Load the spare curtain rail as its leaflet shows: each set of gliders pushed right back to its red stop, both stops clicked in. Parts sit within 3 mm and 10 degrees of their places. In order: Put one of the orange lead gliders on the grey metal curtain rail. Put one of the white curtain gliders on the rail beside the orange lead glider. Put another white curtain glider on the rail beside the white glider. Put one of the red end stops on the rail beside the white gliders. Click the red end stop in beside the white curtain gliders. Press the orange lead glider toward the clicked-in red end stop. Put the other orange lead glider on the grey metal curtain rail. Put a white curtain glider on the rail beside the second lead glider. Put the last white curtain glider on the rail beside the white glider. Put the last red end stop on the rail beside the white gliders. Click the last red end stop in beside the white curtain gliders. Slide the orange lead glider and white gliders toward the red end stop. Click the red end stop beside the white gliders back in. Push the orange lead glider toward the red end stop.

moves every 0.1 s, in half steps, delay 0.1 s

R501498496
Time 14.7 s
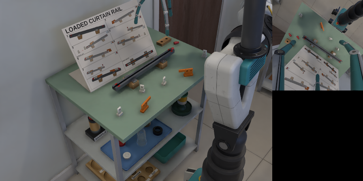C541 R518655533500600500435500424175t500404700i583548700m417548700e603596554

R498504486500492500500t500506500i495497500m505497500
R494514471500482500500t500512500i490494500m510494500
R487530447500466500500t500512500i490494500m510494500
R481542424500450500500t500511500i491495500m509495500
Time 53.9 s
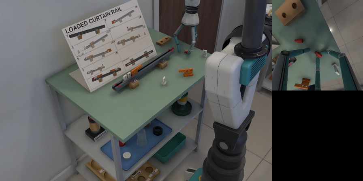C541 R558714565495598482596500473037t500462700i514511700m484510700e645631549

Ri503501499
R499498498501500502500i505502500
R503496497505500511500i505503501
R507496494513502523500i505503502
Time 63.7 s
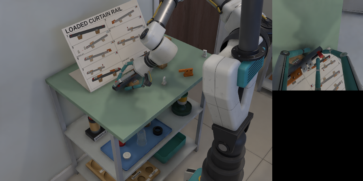C541 R474704492437573525427433512043t500462700i521513700m482512699e552611546

hold
hold
R498494499495500489500t500503500m499500500
R493492498490500478500t500508500
R487488499486502464500t500512500
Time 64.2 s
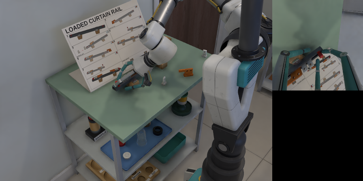C541 R474704492440576524424436514042t500466700i521512700m479512699e553610547

R485486500482502459500t500502499i497498499m503498499
R484486500481502455500t500504498i491495497m509495497
R484486500479502454500t500503500i501500500m499500500
R482486501479502454500t500507500i497498499m503498500
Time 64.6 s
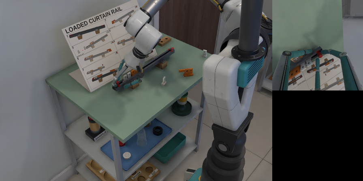C541 R473703492460590516412458520030t500473698i516509698m485509697e553607546

R482486501481502453500t500509498i491495497m507496498
R482488501481502455500t500500501i503502501m497502501
R483490499481502455500
R485492500483502461500t500496502i509505502
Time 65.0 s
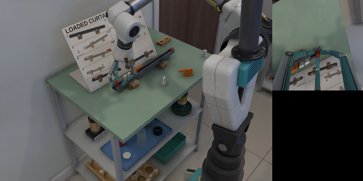C541 R472702492485599506404484524031t500476699i518511699m482510699e548610544

R489492499486502466500i503502501
R493494498
hold
R499496496499500496500
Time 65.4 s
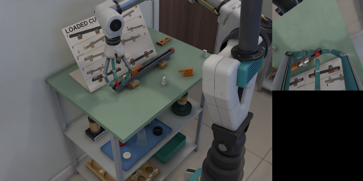C541 R471702492500600500403500526036t500476700i521513700m479512699e543613541

R501498498
hold
hold
hold
Rt500503500i497498500m502499500
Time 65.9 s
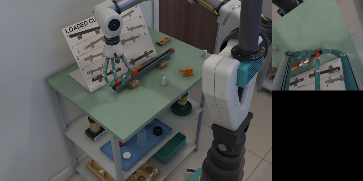C541 R471702492501600500403501526036t500476700i521513700m479512699e543613541

Rt500505500i495497500m504498500
Rt500505500i495497500
Rt500505500i495497500m504498500
Rt500505500i495497500m504498500
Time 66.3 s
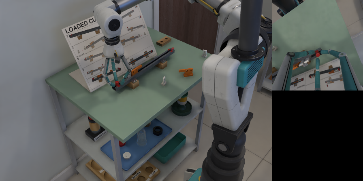C541 R471702492501600500403501526025t500481700i516509700m483510699e543613541

Rt500505500i495497500m504498500
Rt500505500i495497500m504498500
Rt500505500i495497500m504498500
Rt500505500i499499499m504497500
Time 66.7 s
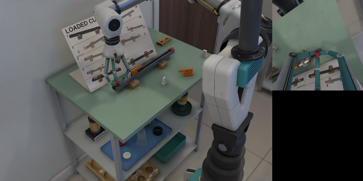C541 R471702492501600500403501526014t500487700i511507701m488507699e543613541

Rt500500499m504497500
Rt500508497i488493495m509495496
Rt500521491i471483487m524486488
Rt500529488i464479481m532481482
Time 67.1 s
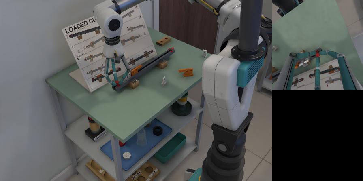C541 R471702492501600500403501526011t500488699i510506699m490506699e543613541

R499504498t500527488i465480482
R499512498
R499518498t500526489
R499520498t500527488i464479480m534480481
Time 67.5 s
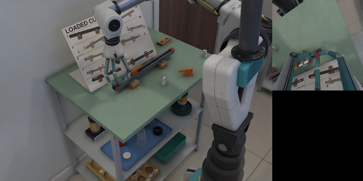C541 R471702492500600500403500526009t500490698i509506699m490506699e543614541

R500520500t500531486i460477477m538478478
R500518500t500534484i456474473m542476475
R500512500t500536482i454473471m543475473
R500504500
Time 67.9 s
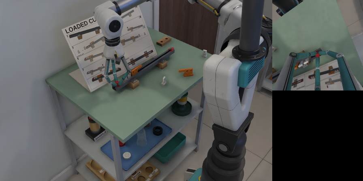C541 R471703492500600500403500526009t500490698i509505699m490506698e543614541

R500498500
R500492500
R500492500
hold
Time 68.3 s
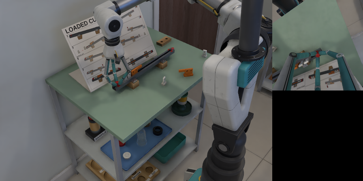C541 R471702492501600500403501526009t500490698i509505699m490506698e543614541

hold
R500496500t500528488i464479480m534480482
R500500500t500510497i487493495m512493495
Rt500499500i501500500m499500500
R500496500t500499500i501501500m499501500
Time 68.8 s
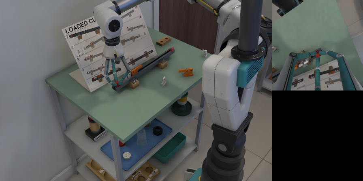C541 R471702492500600500403500526011t500489698i510506699m490506699e543614541

R500484500t500499500i501501500m499501500e504486499
R499468498t500499499i501501500m498501500e506480498
R499458498t500495500i505503500m495503500
R501458496t500493500i506504499m495503500
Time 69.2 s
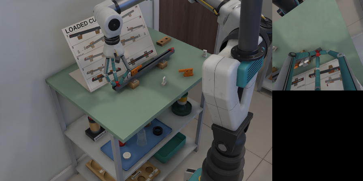C541 R471700492500600500403500526016t500486698i513507700m488508699e544611541

R501470496t500495501i505503500
Ri501501500m498501501
hold
hold
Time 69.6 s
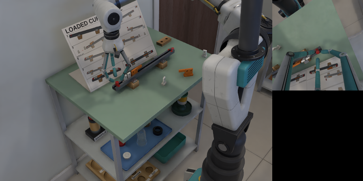C541 R471695492500600500403500526028t500480699i518511700m483510699e544610541

Rt500499501
hold
R508498506500508500500t500504500i496497500m505497500
R522496519500522500500t500506500
R540496539500540500500t500506500i496497500m505497500
R560494558500560500500t500505500i496498500m505497500
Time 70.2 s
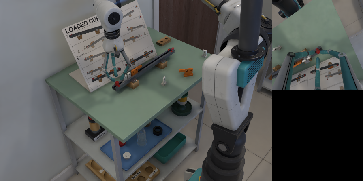C541 R473695494500600500405501532019t500484700i514508699m487508700e547609543

R577492574500576500500t500506500i496498500m505497500
R588492585500588500500t500506500i496498500m505497500e610486550
R594492592500594500500t500505500i496498500m505497500
R597492593500596500500t500505500i496498500m505497500
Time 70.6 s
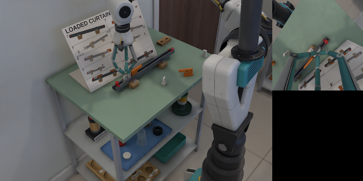C541 R485694506500600500426500568006t500491700i510505699m493505700e564607551

R591494587500588500500t500505500i496498500m504497500
R582498579501574498500i496498500
R565512561501552498500i495497500e581508521
R542528538t500505498i495497498m507495497
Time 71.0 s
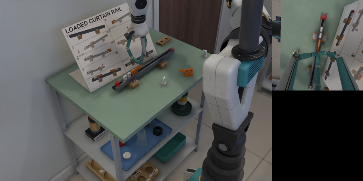C541 R499694520500600500466500594000t500495700i506504700m495504701e582608556

R516536512t500507497i494496497m509494496
R493532490
R475520472
R464510462500500500500
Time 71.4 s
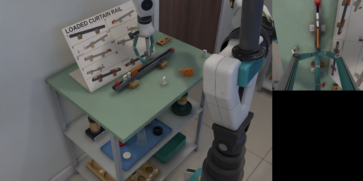C541 R502699523500600500474500596000t500495700i506503700m496503700e581610556

R461502459t500506498
R464500462
R470498467t500511496i488493495m513491494
R478498475t500514495i484491493m517489492
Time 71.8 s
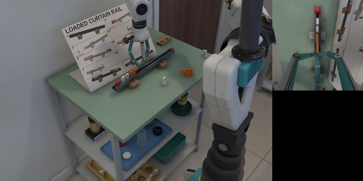C541 R496700517500600500474500597000t500496700i506503700m496503700e574609555

R486498481t500512495i487492494m515491493
R493498490t500508497i492495496m510493495
hold
hold
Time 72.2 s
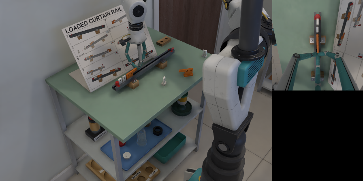C541 R494700515500600500474500597000t500496699i505504699m496504700e572609554

R504476499i491494496m511492495e510482497
R516454504t500501499i497497498m504496497e523474500
R548450507500502500500t500489500i507503500m493503499
R588464509500504500500t500482500i514508500m485507499
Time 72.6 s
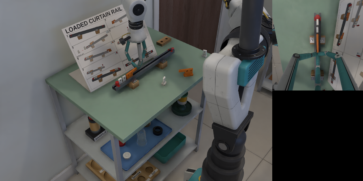C541 R495696515500600500474500597000t500495700i506503699m496504700e575606554

R622482512500506500500t500483500i514508500m485508500
R640490511500508500500i509505500
R649496506
R649498506499508498500e653520505
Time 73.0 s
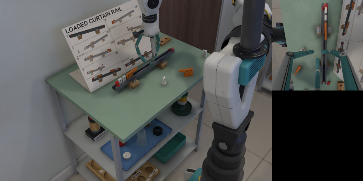C541 R514693518499600500477500597033t500477699i520511699m480511699e596607558

R649500506e657528496
R647502505501508498500
R638512503
R621526503501506498500
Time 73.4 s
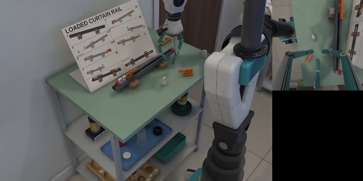C541 R538694519499600500481500598034t500477699i520511699m480512699e621613556

R588540502499504498500
R554544501
R526534497
R510518497
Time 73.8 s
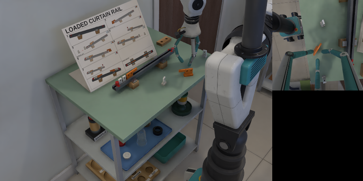C541 R552700520499600500483500599034t500477699i520511699m480512699e634620553

hold
hold
hold
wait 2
R499516496502502499500t500505500i496498500m504498500
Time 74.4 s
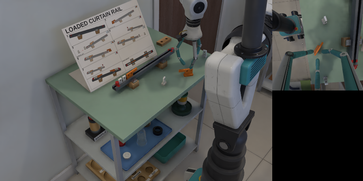C541 R553701520500600500483500599034t500477699i520511699m480512699e634621553

R499534496502504499500
R499548496m504498500
R501548498t500505500i496498500m504498500
R501534498m504498500
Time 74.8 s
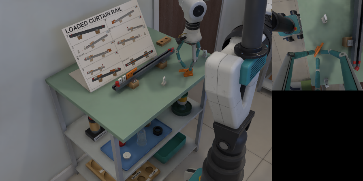C541 R553707520500600500485500599025t500481699i516509699m484509699e633622554

Rt500505500i496498500m504497500
R499504496t500505500i497498500m504497500
Ri497498500m504497500
Rt500505500i497498500m504498500
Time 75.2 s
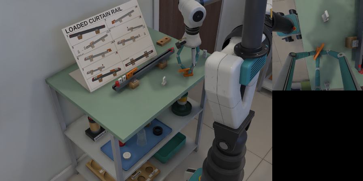C541 R553710520500600500485500599013t500488699i512507699m489506699e633623554

Rt500499500i496498500m500500499
Rt500499500i496498500m499500500
Ri496497500
Ri496497500
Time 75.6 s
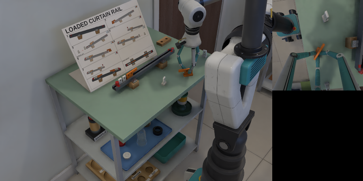C541 R553710520500600500485500599011t500487700i509506700m489506699e632623554

Rt500503499i498498499m503499499
Rt500509497i492495496m509495496
Rt500514495i487491493m515491494
Rt500514495i485490493m514491494
